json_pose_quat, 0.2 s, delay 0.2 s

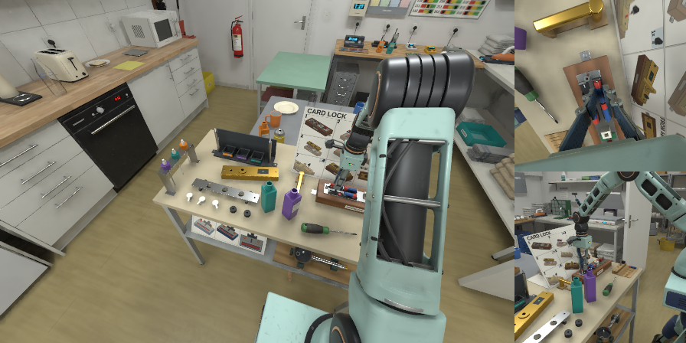R 573 -3 73, 0 0 -100, 100 -1 0, 18. Base. Camera -5 159 681, 65 20 -73, 30 -95 0
{"arm": {"position": [0.573, -0.003, 0.073], "rotation": [0.000, -0.711, -0.703, 0.001], "gripper": 0.018}, "base": [0.000, 0.000, 0.000]}

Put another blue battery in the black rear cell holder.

{"arm": {"position": [0.573, -0.003, 0.076], "rotation": [0.001, -0.711, -0.703, 0.003]}}
